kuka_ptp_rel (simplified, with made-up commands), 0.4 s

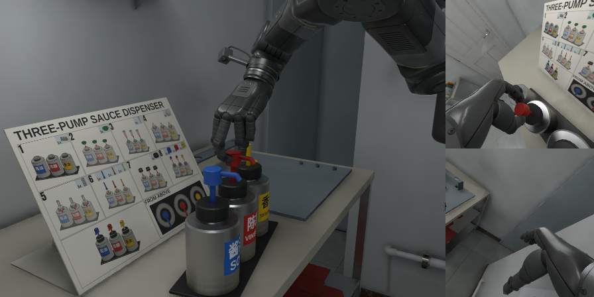R joints -56 145 54 48 138 -65 -31, 629 -319 369, 0 0 -100, 83 56 0, 96, tips 15 -12 123, 21 106 124, 4 106 125, -13 107 122, -28 104 102. L joints 54 127 -64 135 75 -97 137, 124 554 204, 3 1 -100, 53 -85 0, 19, tips 8 -27 123, 25 -59 125, 11 -64 124, -10 -43 56, -21 -42 51. Torso joints 333. Base. Camera -549 830 421, 90 -34 -27, -36 -93 0

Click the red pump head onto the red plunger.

R: PTP_REL {A1 -0.04, A2 -0.11, A3 0.02, A4 -0.04, A5 0.03, A6 -0.03, A7 -0.12}
L: PTP_REL {A1 0.23, A2 0.53, A3 1.47, A4 0.06, A5 1.12, A6 -0.93, A7 -0.74}
L: GRIP(4.6)
L: SET_thumb({thumb_x -3.6, thumb_y 19.1, thumb_z 15.5})
L: SET_index({index_x 2.0, index_y -10.0, index_z 6.3})
L: SET_middle({middle_x 0.3, middle_y -8.8, middle_z 5.4})
